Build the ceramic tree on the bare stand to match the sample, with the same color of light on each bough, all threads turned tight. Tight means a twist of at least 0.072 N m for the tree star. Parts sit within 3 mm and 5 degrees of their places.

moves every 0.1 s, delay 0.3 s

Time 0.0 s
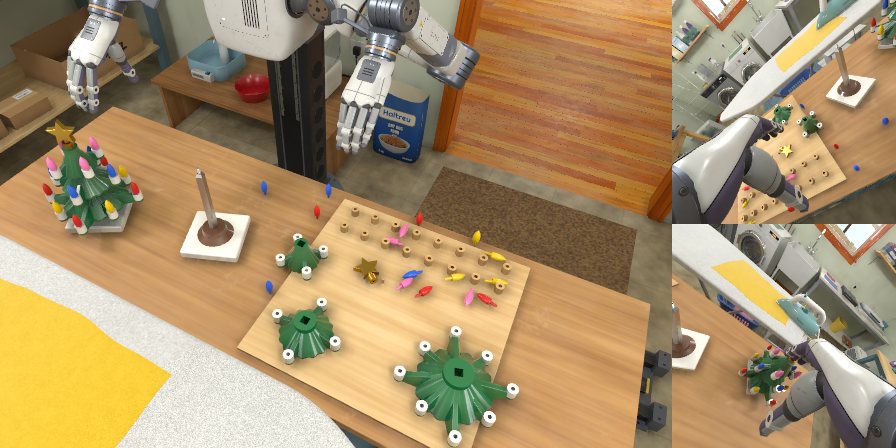C548 R390641465500600500453500412096t515488623i521606624m504606625r487607622l472604602e341612542 L512649446500600500547500588096t515512623i521394624m504394625r487393622l472396602e570652511

hold
R500498500 L500498500
R500492500e500492500 L500492500e500492500
R500483500e500483500 L500483500e500483500
R500475500e500476500 L500475500e500475500
R500470501e501472500 L500470501e500471499
R500470500e501472500 L500471500e500471499
R500473500e501473500 L500473500e500474499
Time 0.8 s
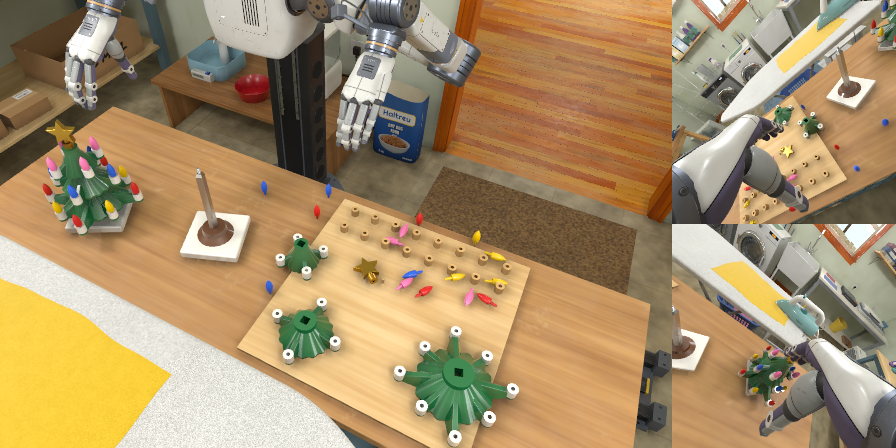C548 R389638465500600500453500412096t515488623i521606624m504606625r487607622l472604602e342610542 L512646446500600500547500588096t515512623i521394624m504394625r487393622l472396602e570649511

R500477500e500477500 L500477500e500477500
R500478500e500478500 L500477500e500477500
R500478500e500478500 L500478500e500478500
R500479500e500478500 L500479500e500478500
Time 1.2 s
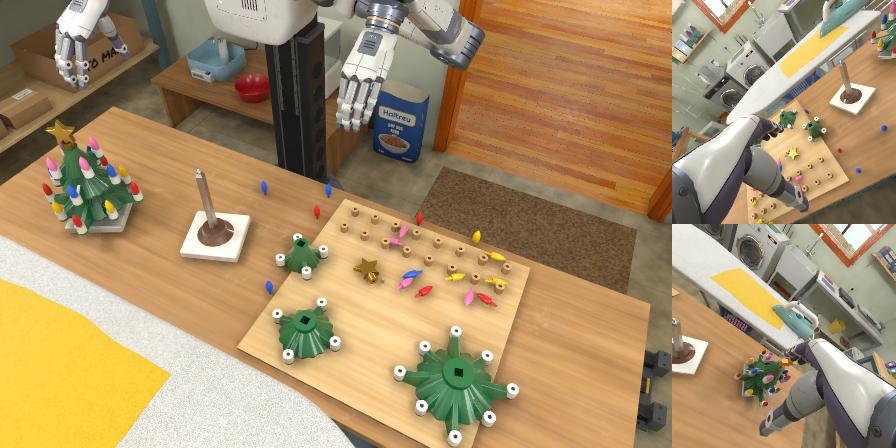C548 R389627465500600500453500412096t515488623i521606624m504606625r487607622l472604602e342599542 L512635446500600500547500588096t515512623i521394624m504394625r487393622l472396602e570639510

R500483500e499481500 L500484500e500483501
Re499488500 L500491500e499489502
hold
hold
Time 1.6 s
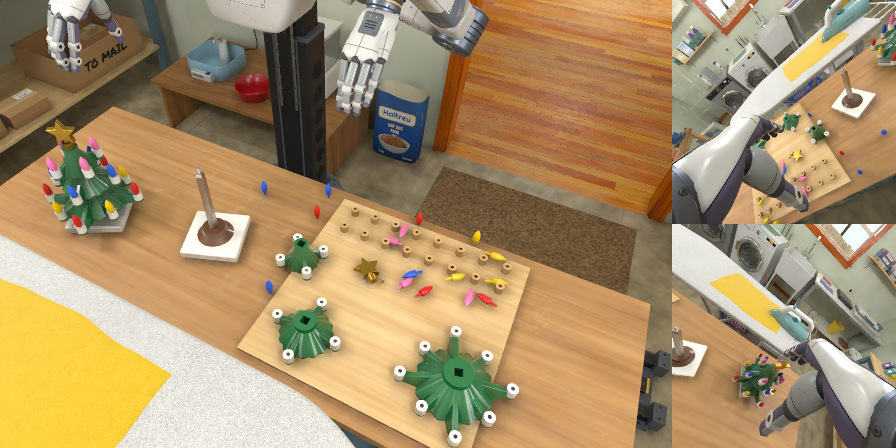C548 R390618465500600500453500412096t515488623i521606624m504606625r487607622l472604602e342591542 L512626446500600500547500588096t515512623i521394624m504394625r487393622l472396602e570630510

hold
hold
hold
B500502500
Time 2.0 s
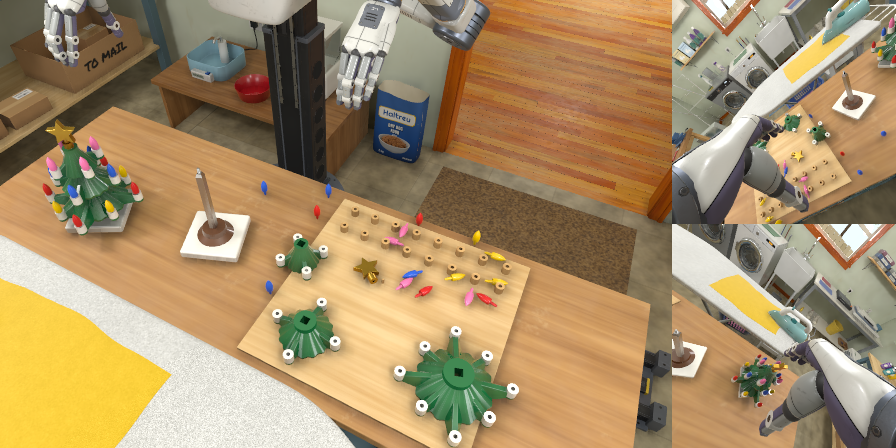C548 R389616465500600500453500412096t515488623i521606624m504606625r487607622l472604602e341588542 L512624446500600500547500588096t515512623i521394624m504394625r487393622l472396602e570628511

B500507500
B500515500
B500525500
B500534500
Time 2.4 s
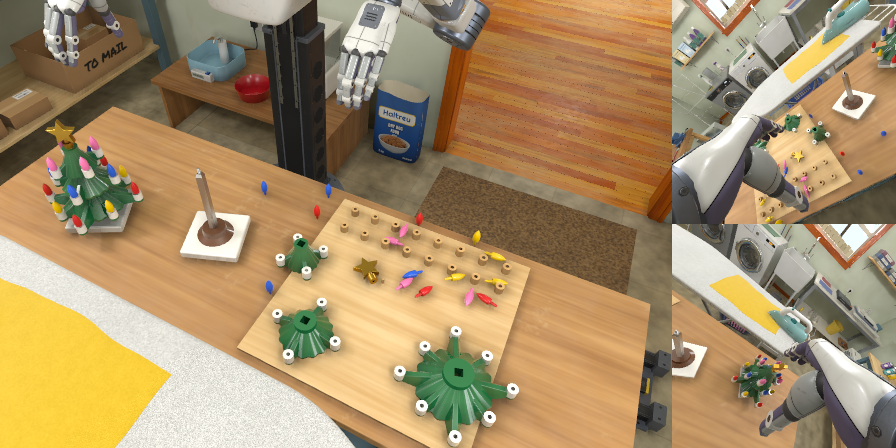C548 R390616465500600500453500412096t515488623i521606624m504606625r487607622l472604602e342588542 L512624446500600500547500588096t515512623i521394624m504394625r487393622l472396602e570627511

B500542501
B500550501
B500556500
B500561500
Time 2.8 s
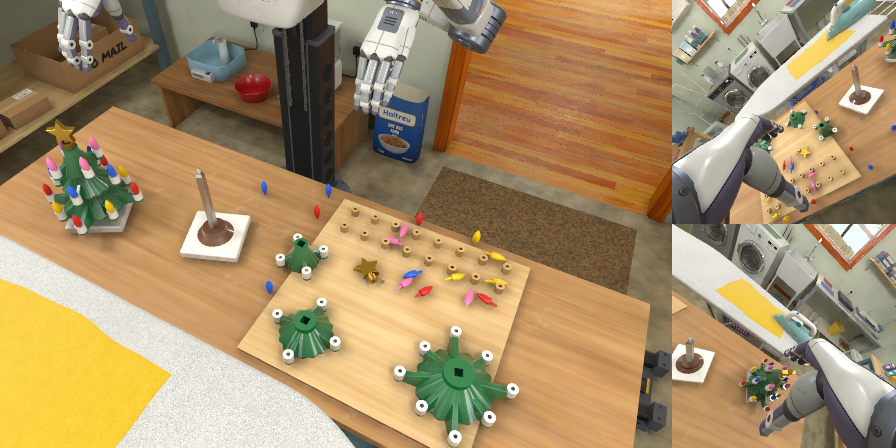C548 R399616460500600500453500412096t515488623i521606624m504606625r487607622l472604602e349588538 L522624441500600500547500588096t515512623i521394624m504394625r487393622l472396602e578627506

B500566500
B500570501
B500572501
B500574501
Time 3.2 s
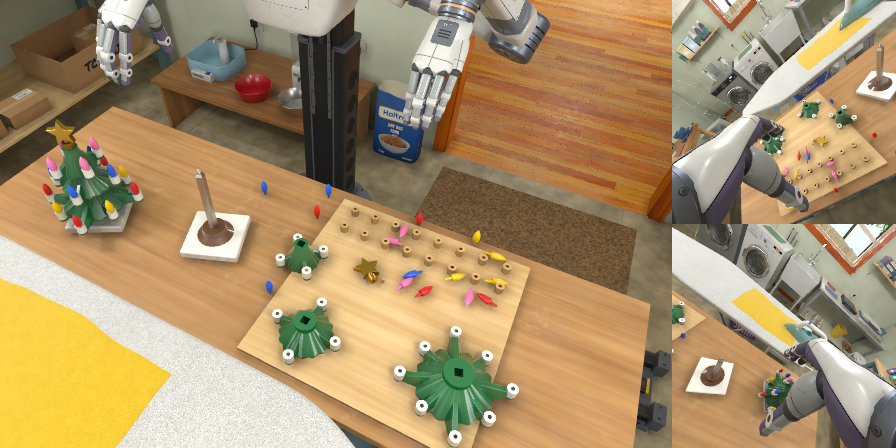C548 R420616448500600500453500412096t515488623i521606624m504606625r487607622l472604602e369588527 L543624430500600500547500588096t515512623i521394624m504394625r487393622l472396602e598627496

B500573500
B500574500
B500572501
B501569501
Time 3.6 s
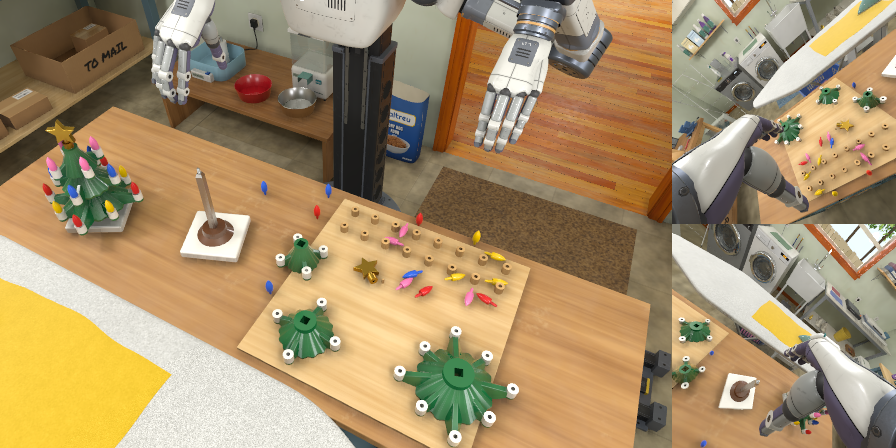C548 R448616434500600500453500412096t515488623i521606624m504606625r487607622l472604602e396588513 L570624415500600500547500588096t515512623i521394624m504394625r487393622l472396602e624627482

B501564501
R499500500 B500559500
B500554500
B500546500
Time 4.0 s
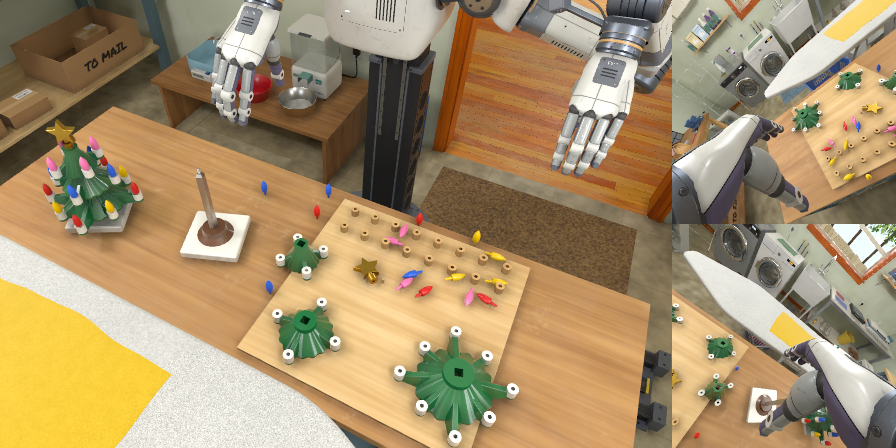C548 R474616420500600500453500412096t515488623i521606624m504606625r487607622l472604602e422588499 L596624401500600500547500588096t515512623i521394624m504394625r487393622l472396602e651627468

B500538500
B500530500
B500521500
B500513501
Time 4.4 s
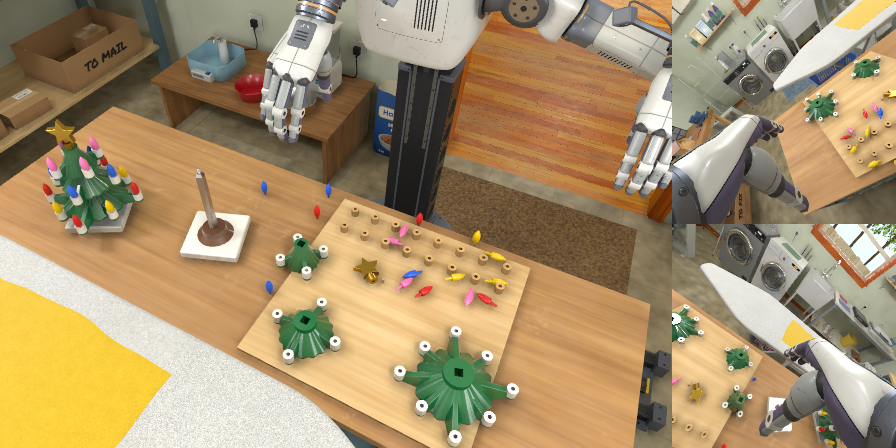C548 R493616410500600500453500412096t515488623i521606624m504606625r487607622l472604602e442587488 L615624392500600500547500588096t515512623i521394624m504394625r487393622l472396602e671627458

hold
hold
hold
hold
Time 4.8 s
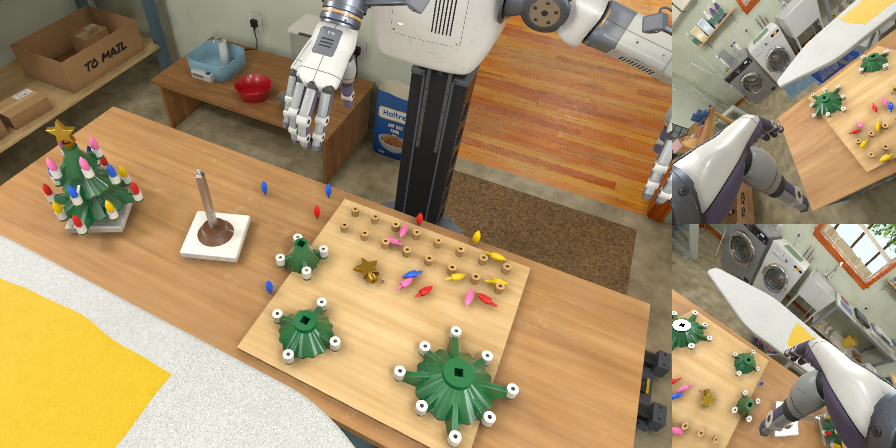C548 R500616406500600500454500411096t515488623i521606624m504606625r487607622l472604602e451587483 L622624388500600500546500589096t515512623i521394624m504394625r487393622l472396602e680628454

hold
hold
hold
hold
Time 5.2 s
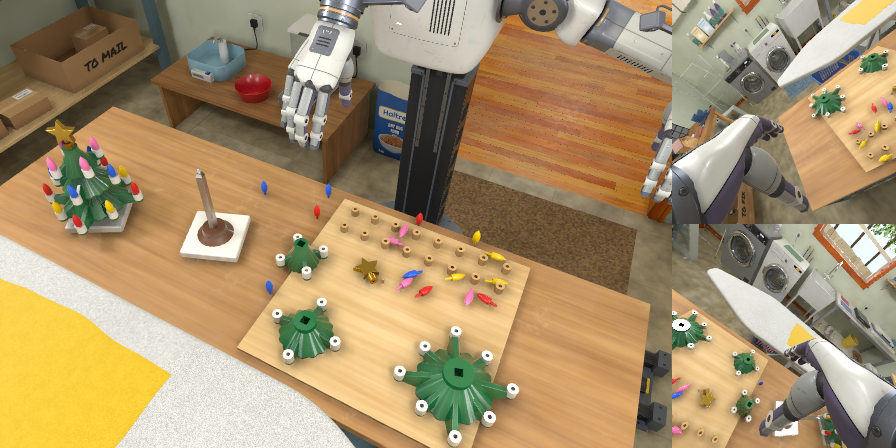C548 R499616406500600500454500411096t515488623i521606624m504606625r487607622l472604602e451588483 L621624388500600500546500589096t515512623i521394624m504394625r487393622l472396602e680627454

hold
hold
Li499500500m500513500r500505501
Li496500500m500539491r500528499l501515506
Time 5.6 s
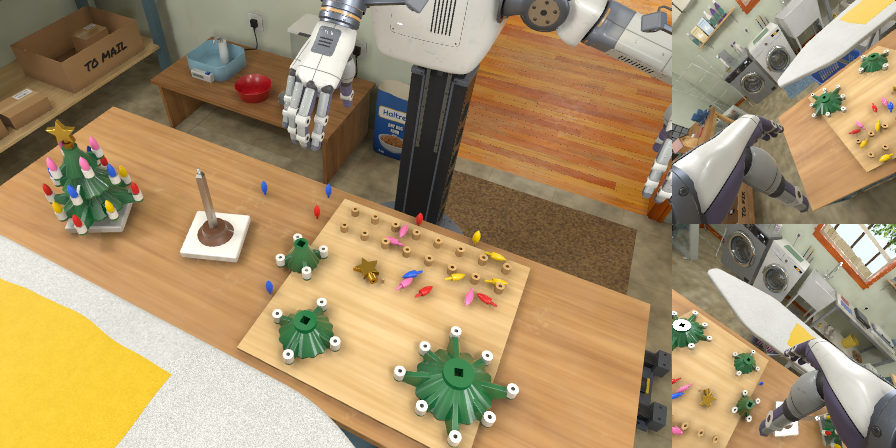C548 R499616406500600500454500411096t515488623i521606624m504606625r487607622l472604602e451588483 L622624388500600500546500589096t515512623i521394624m504394625r487393622l472396602e680627454

Li495500500m501556468r501560478l505546502
Li495500500m502546454r502558452l507563477
Lm502522460r504534448l506547454
Lr502508467l504518458
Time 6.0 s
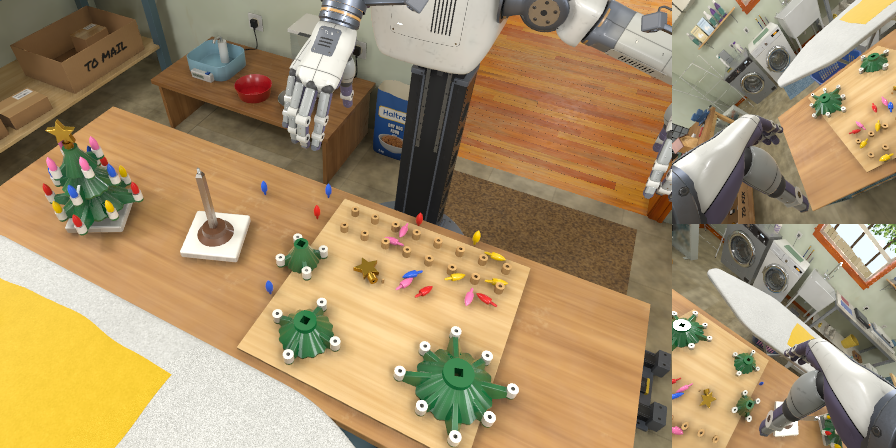C548 R500616406500600500454500411096t515488623i521606624m504606625r487607622l472604602e451588483 L622624388500600500546500589089t515512623i519395624m504422621r487412622l473405607e680627454

Li500499500l500500480
Lr500499497l501500496
Ll501500498
Lr500500499
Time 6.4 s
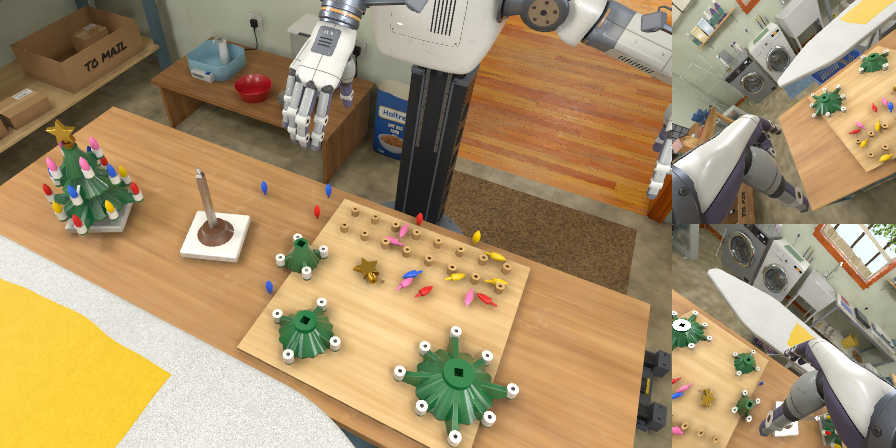C548 R499616406500600500454500411096t515488623i521606624m504606625r487607622l472604602e451588483 L622624388500600500546500589072t515512623i515395624m506456575r490460568l479462564e680627454

Ll500499498e496506496
Le493511493
Ll500500499e490515491
Le489513490
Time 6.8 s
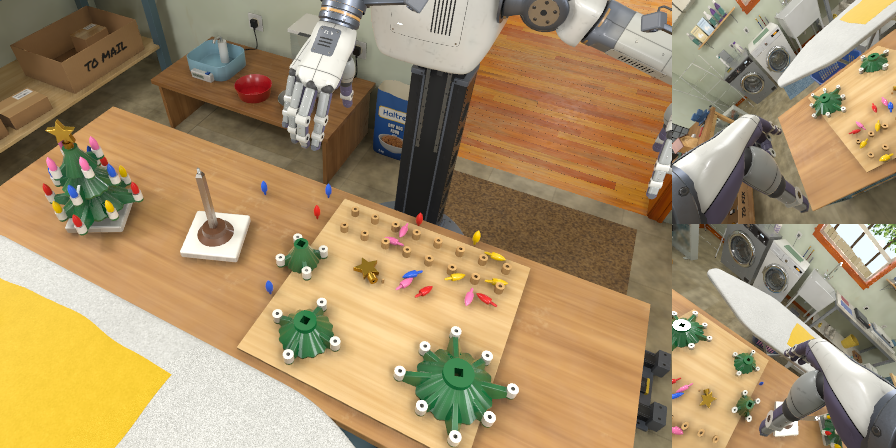C548 R499616406500600500454500411096t515488623i521606624m504606625r487607622l472604602e451588483 L622624388500600500546500589072t515512623i515395624m506456575r490460566l479461561e680627454

Lt500498501i500502501e489515491
R499493501 L499493500t500488501i500512501
R498483502500501500500 L498484498501500501500
R488477512500503500500 L488488491502501503500t500487501i500511500
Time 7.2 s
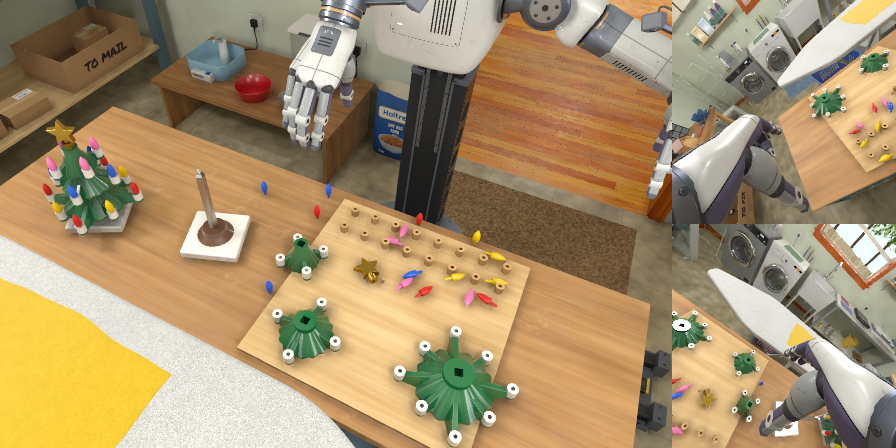C548 R499616406500600500454500411096t515488623i521606624m504606625r487607622l472604602e451587483 L622624388500600500546500589072t515512623i515395624m506456575r490460566l479461560e676632451

R475481525500505500500 L473502481504503506500e503476492
R462488536500507500500 L462518473505503508500t500501499i500503500e500478490
R456495540500507500500 L459527470505503508500t500491500i500515500m500500498r500500499l500499499e497483489
R455499542500507500500 L459533470505502508500t500499500i500503500m500501500r500500501l500499500e491494485
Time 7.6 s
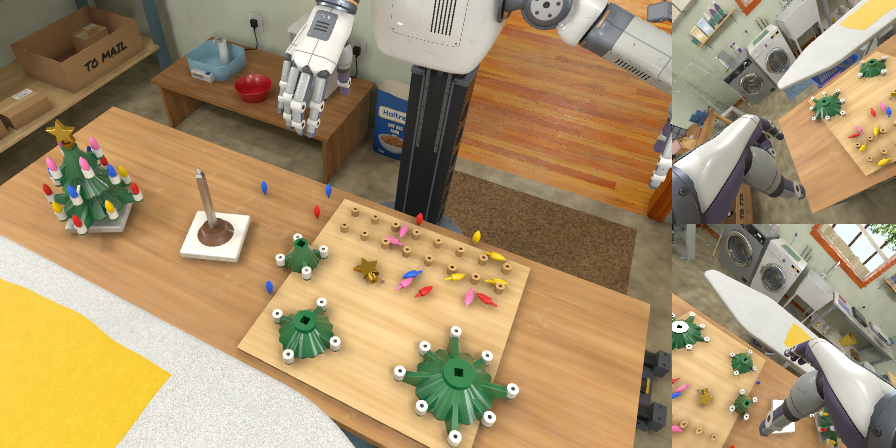C548 R497610409500600500452500413096t515488623i521606624m504606625r487607622l472604602e451585484 L619621386497600502547500588050t515498625i515409625m506456575r490460566l479461560e676629448

R457501542500506500500 L461534471504502508500i500497500r500500501
R458503541501506500500 L461535472504502508500t500503499m500500501
R458503541501506500500 L461536472503503508500l500501500
R457504541501506500500 L461538472504503507500
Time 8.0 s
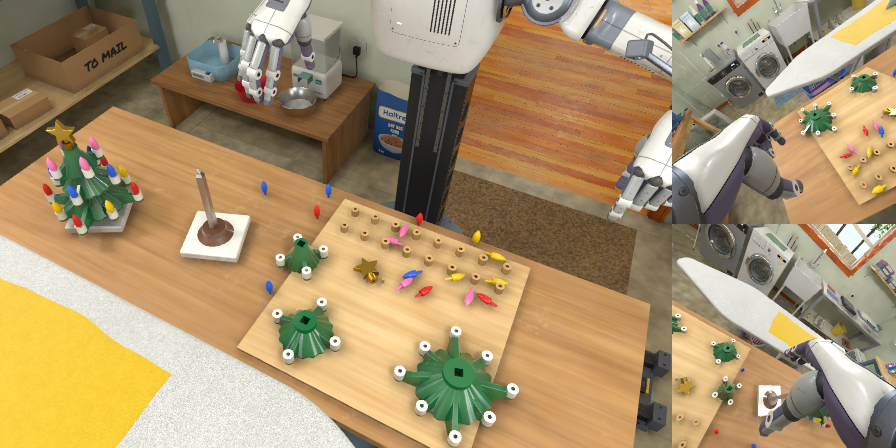C548 R481608424500600499444499417096t515488623i521606624m504606625r487607622l472604602e439585498 L604631375488599510551498586042t515494625i515417625m506457574r490460566l479460559e675622443

R456505542501506500500 L462538473504502507500
R456506542501506500500 L463538474504502506500
R457507542500507500500 L464538474503502506500
R457507541500507500500 L464539474503502507500
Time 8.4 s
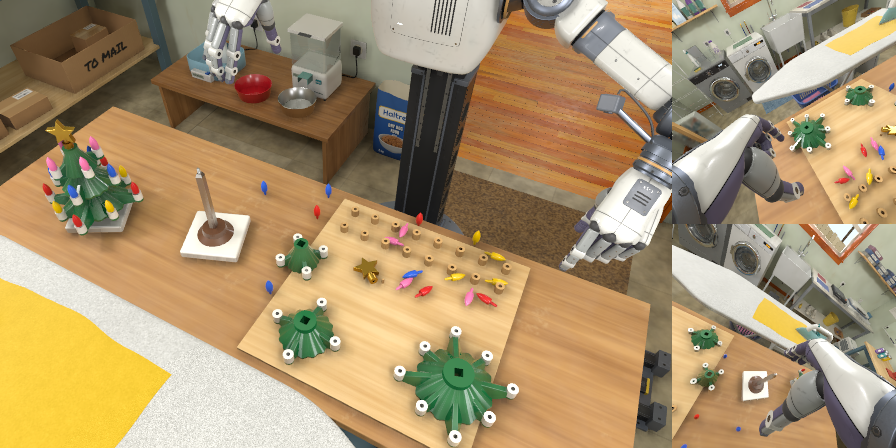C548 R464609440500600500437500422096t515488623i521606624m504606625r487607622l472604602e429589516 L589645365478596516554498584047t515496624i515411625m506456575r490460566l478461560e663633434

R458507540500506500500 L464539475504502507500
R457507541501506500500 L465541475504502507500
R457507542501506500500 L466542475504503507500
R460507539500507500500 L467542476504502507500
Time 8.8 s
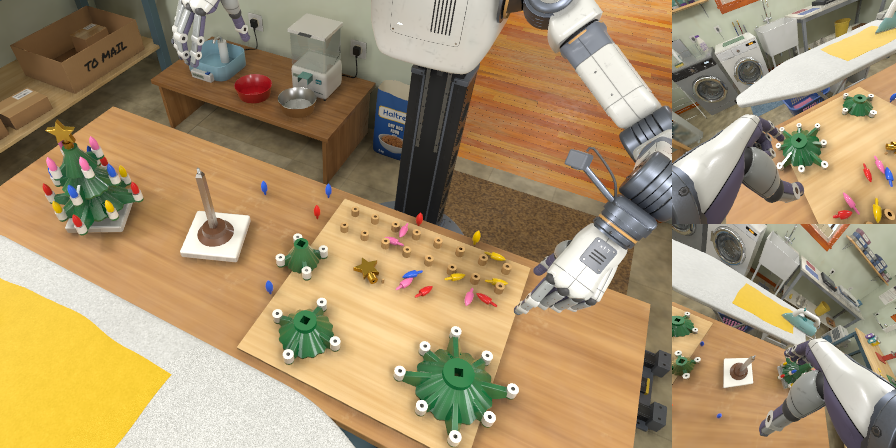C548 R448612456500600499431500428096t515488623i521606624m504606625r487607622l472604602e423594537 L574659355471593522556499583048t515496624i515411625m506456575r490460566l478461560e648643428

R465507534500507500500 L468543476504502507500
R476505523500505500500 L473542479504502507500
R488502511 L479539483503502506500
L488531490502501504500
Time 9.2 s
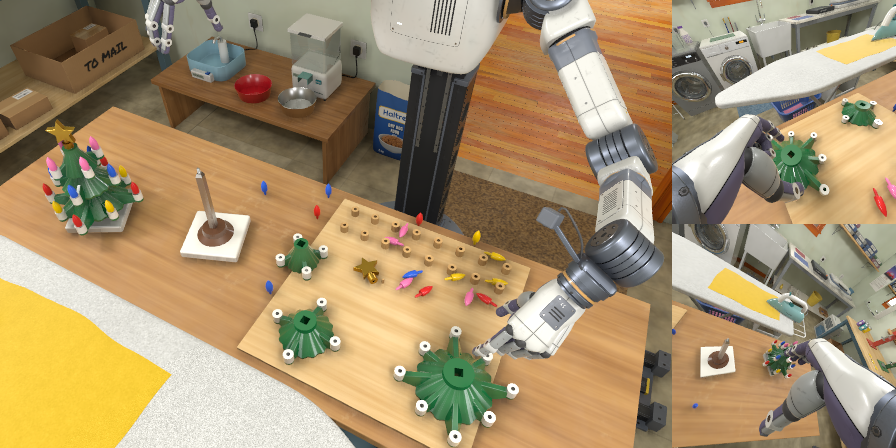C548 R432614472500600500425500434096t515488623i521606624m504606625r487607622l472604602e423599558 L561675346463588529560499580048t515496624i515411625m506456575r490460566l478461560e632649423

L495523495
L500513499500500501500
L501505500
hold
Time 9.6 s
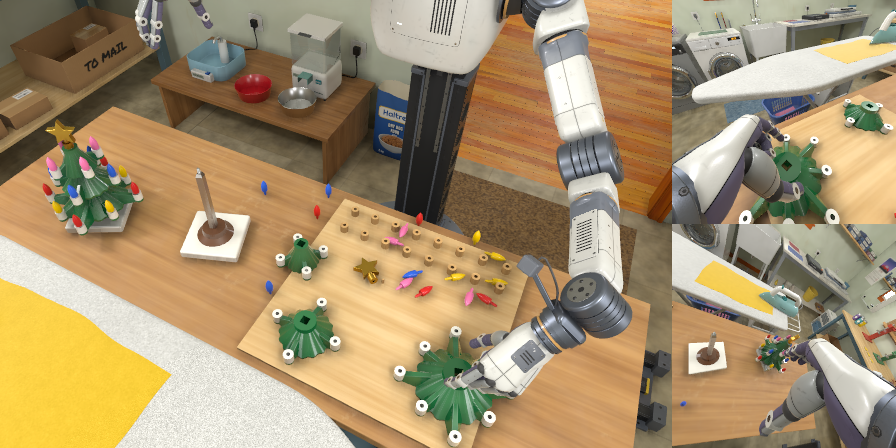C548 R427615476500600500423500436096t515488623i521606624m504606625r487607622l472604602e425601565 L553689341458584534562499579048t515496624i515411625m506456575r490460566l478461560e617649420

hold
L500506499
L501511499
L501514499
L501511499
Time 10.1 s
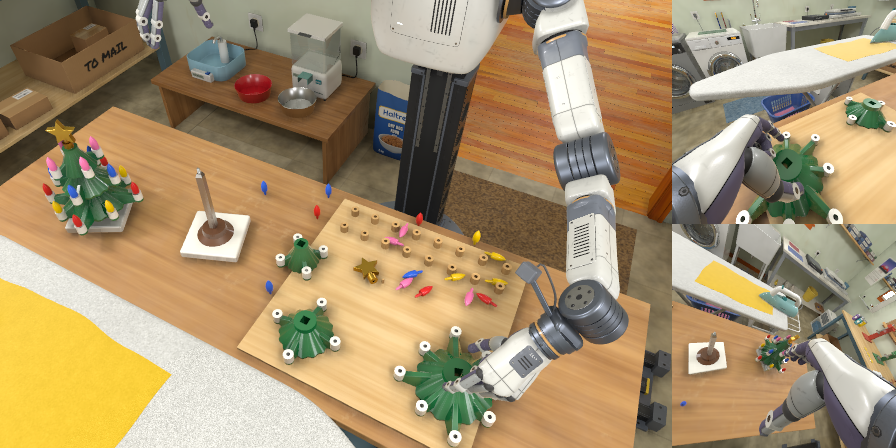C548 R427615476500600500423500436096t515488623i521606624m504606625r487607622l472604602e425601565 L553691341457584534562500579048t515496624i515411625m506456575r490460566l478461560e616650420

L500507499
L500503500
hold
hold
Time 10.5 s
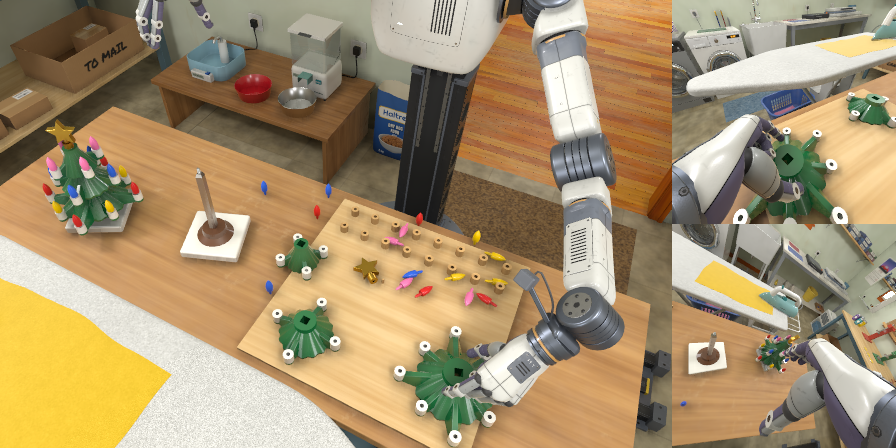C548 R428615476500600500423500436096t515488623i521606624m504606625r487607622l472604602e425601565 L554695340457584534562500579048t515496624i515411625m506456575r490460566l478461560e614650420

hold
Lt500494500i500505500
hold
Lt500494500i500505500
Lt500495500i500505500
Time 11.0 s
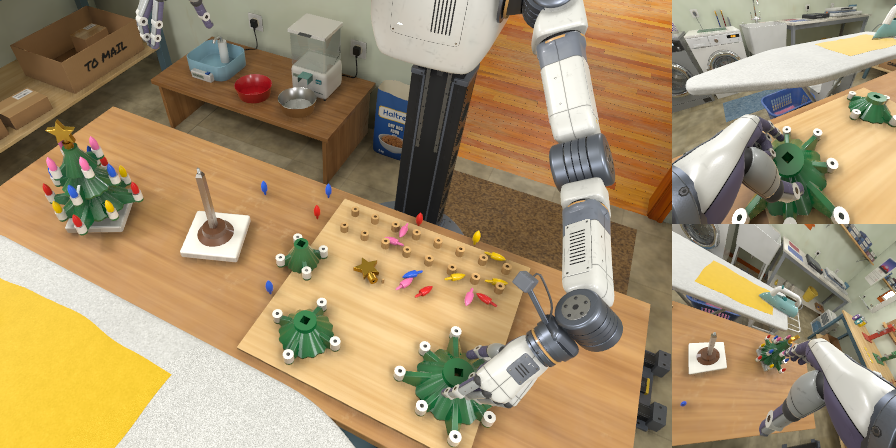C548 R428615476500600500423500436096t515488623i521606624m504606625r487607622l472604602e425601565 L554696340457584534562500579048t515496624i515411625m506456575r490460566l478461560e614650420

Lt500495500i500505500
Li500505500
Lt500496500i500505500
Lt500497500i500505500
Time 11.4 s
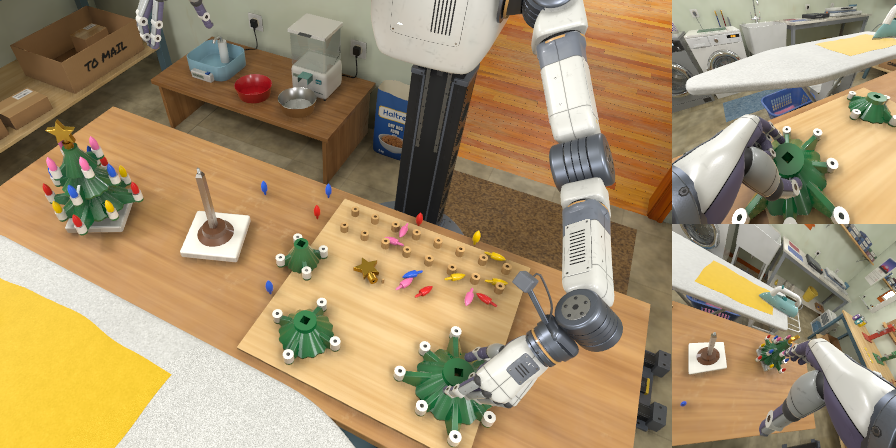C548 R428615476500600500423500436096t515488623i521606624m504606625r487607622l472604602e425601565 L554696340457584534562500579038t515489624i515417625m506456575r490460566l478461560e614650420

Lt500501500i500499500
Lt501491499i501510498m500500499r500500499l501500499
Lt501479497i502520496m500500497r500500497l501500497
Lt502471494i503528493
Lm500500497r500500497l501500497
Lt502470493i503529493m500500497r500500497l501499497
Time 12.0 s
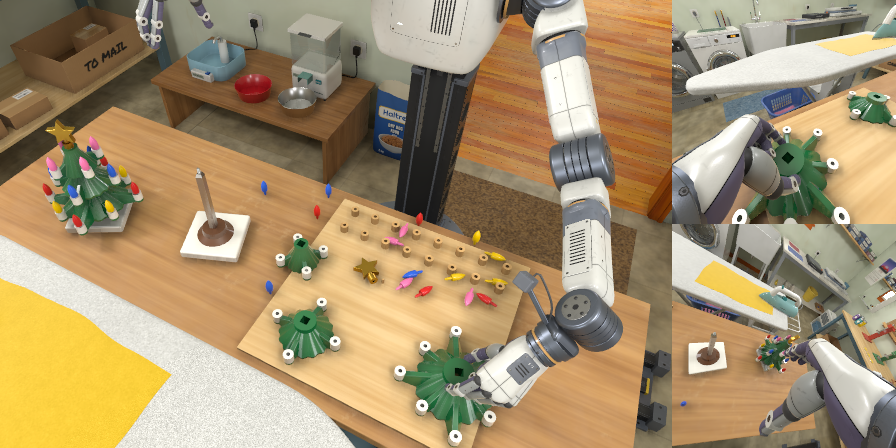C548 R428615476500600500423500436096t515488623i521606624m504606625r487607622l472604602e425601565 L554696340457584534562500579031t515485624i515423625m506456574r490460566l479461559e614650420

L500493500m500500497r500500497
L500482500m500500497r500500497l500500498
L493470505m500500497r500500497l500500498
R500500501 L480461514
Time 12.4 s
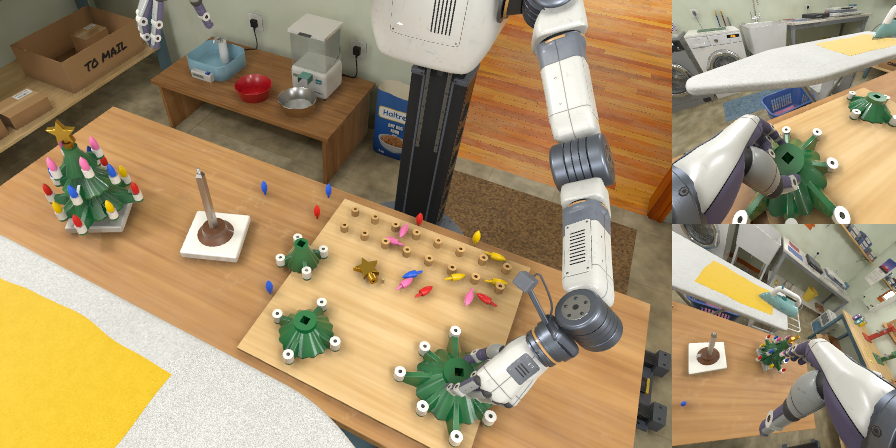C548 R428615476500600500423500436096t515488623i521606624m504606625r487607622l472604602e425601565 L554696340457584534562500579029t515484624i515424625m506456570r490460562l480461555e614650420

L467460525i504528492m500500497r500499498l500499498
L458463531500499501500
L455469533m500500497r499499498
L453472534e496505502
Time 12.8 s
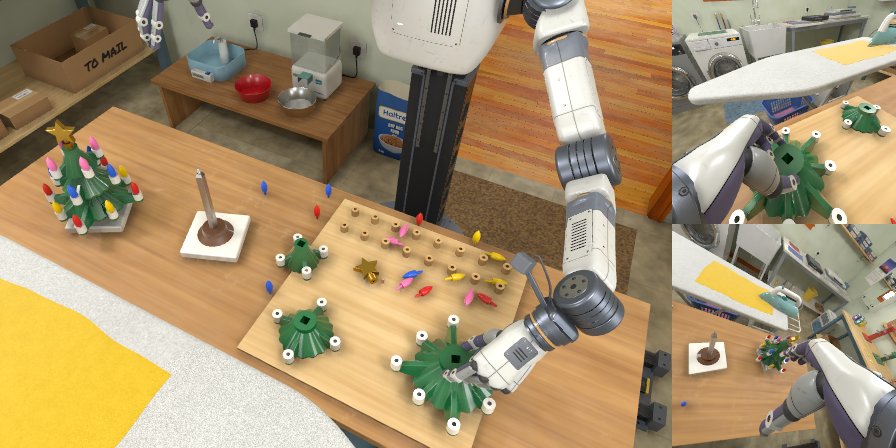C548 R428615476500600500423500436096t515488623i521606624m504606625r487607622l472604602e425601565 L549686343457584534562500579029t514484624i514424625m506456567r491460559l479460553e617651420

L453473535t504470492m500499498r499499499l500499499
L452474535500500500500
L451474536
L452475536r500498499l500499500
